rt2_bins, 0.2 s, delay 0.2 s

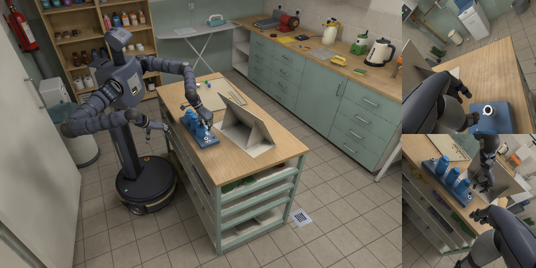R 432 -363 1093, 0 0 -100, 56 83 0, 96, tips 15 -12 123, 21 106 124, 4 106 125, -13 107 122, -28 104 102. L 625 -113 996, 1 3 -100, -93 36 0, 17, tips 15 -24 125, 15 -69 126, 7 -43 74, -10 -40 66, -21 -39 60. Base. Camera 994 -1260 1930, -26 73 -63, 96 29 -5

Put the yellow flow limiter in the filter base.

0 128 128 128 128 128 128 0 128 128 128 128 128 128 128 128 128 128 128 128 128 128 128 128 131 166 129 128 128 211 128 128 128 128 128 128 128 128 128 128 128 128 128 128 128 128 128 128
